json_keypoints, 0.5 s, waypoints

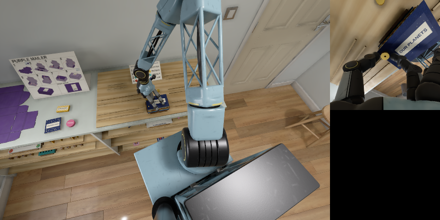R 568 36 92, 0 1 -100, -92 -40 0, 27, tips 0 -26 176, 30 125 157, 0 24 178, -30 125 157. Camera -1 174 940, 44 -21 -87, -44 -90 0
{"arm": {"points": [567.8, 35.4, 212.0, 589.5, 45.5, 92.0, 546.3, 26.5, 91.9], "thumb": [0.0, -26.2, 176.0], "index": [30.3, 124.5, 156.7], "middle": [0.0, 24.3, 178.4], "ring": [-30.3, 124.9, 156.7]}}

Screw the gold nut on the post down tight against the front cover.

{"arm": {"points": [565.9, 36.2, 212.0, 579.1, 40.2, 92.0, 553.1, 33.5, 91.9], "thumb": [0.0, -22.0, 176.0], "index": [30.3, 123.9, 157.3], "middle": [0.0, 18.7, 177.7], "ring": [-30.3, 123.3, 157.8]}}
